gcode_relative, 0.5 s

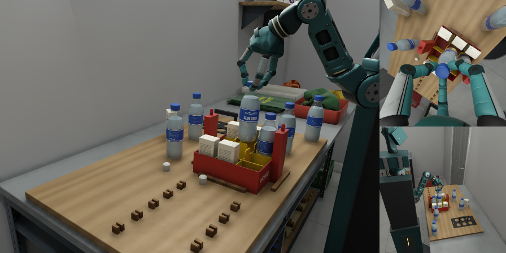R 241 -375 281, -1 -26 -96, 4 96 -26, 23, tips 0 -19 151, 18 10 151, -17 10 151. Base. Camera 1046 -82 434, -80 -50 -32, -54 84 3

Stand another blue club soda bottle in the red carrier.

G91 G1 X0.2 Y0.0 Z-52.2 A0.0 B0.0 C0.0 S8.3
M100 (thumb) 0.0 -1.1 1.2
